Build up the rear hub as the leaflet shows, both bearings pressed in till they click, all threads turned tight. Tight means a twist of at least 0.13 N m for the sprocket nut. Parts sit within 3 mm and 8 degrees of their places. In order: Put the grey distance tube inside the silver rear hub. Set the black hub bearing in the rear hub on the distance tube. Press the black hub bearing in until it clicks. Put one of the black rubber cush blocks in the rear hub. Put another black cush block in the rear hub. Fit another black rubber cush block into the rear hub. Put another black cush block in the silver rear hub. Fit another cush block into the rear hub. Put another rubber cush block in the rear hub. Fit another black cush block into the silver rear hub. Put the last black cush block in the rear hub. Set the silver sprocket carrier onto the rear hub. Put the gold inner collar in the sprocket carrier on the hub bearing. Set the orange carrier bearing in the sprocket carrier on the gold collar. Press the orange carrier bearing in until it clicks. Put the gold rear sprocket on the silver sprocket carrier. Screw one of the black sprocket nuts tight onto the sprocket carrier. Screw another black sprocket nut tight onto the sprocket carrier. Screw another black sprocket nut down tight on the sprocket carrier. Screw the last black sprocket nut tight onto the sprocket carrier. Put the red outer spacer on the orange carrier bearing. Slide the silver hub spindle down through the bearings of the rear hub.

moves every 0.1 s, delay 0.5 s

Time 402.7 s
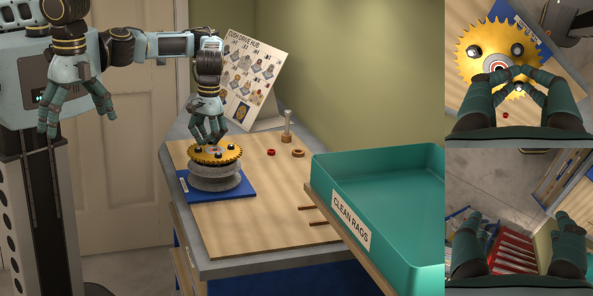C524 R430601512500600500572500569112t519434631i519566631m481566631r481434631e363566546 L489661623496600494418500558001t519511628i519494626m481485631r481514631e486612702

Lt500485491i500521485m500537474r500463474
Lt500491495i500513492m500530482r500470482
Lt500497499i500505498m500522489r500478489
Lt500503501i500497502m500514494r500486494
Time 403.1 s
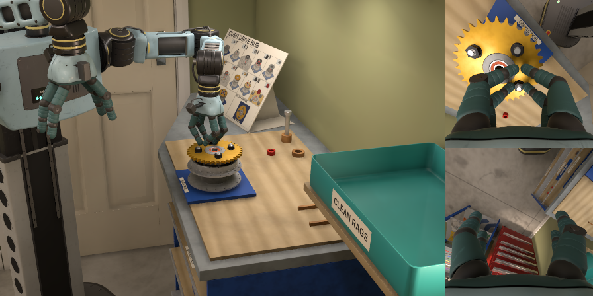C524 R430602512500600500572500569112t519434631i519566631m481566631r481434631e363566546 L489661623496600494418500558000t519507626i519497623m481486630r481513631e486612702

Lt500506502i500493503m500510496r500490496
L500500502t500518505i500479506m500496500r500504500
L500497501t500528504i500467506m500482501r500518501
L499492501t500526502i500468504m500478500r500522500
L501484503500499500500t500516500i500479502m500477500r500523500
L504474506500496499500i500491500m500487499r500512499
L514477517502487498500t500501500m500495500r500505500
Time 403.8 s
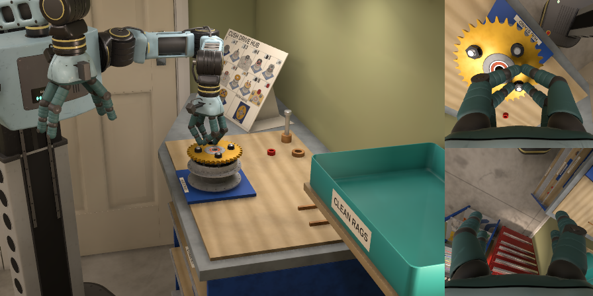C524 R430601512500600500572500569112t519434631i519566631m481566631r481434631e363566546 L489661623496600494418500558002t519512628i519494625m481485631r481514631e486612702

L527488532504475498500t500499500m500500501
L538502544507465497500i500501500m500501500r500499500
L545512550508460497500m500501500r500499500
L547517552509458498500t500499500
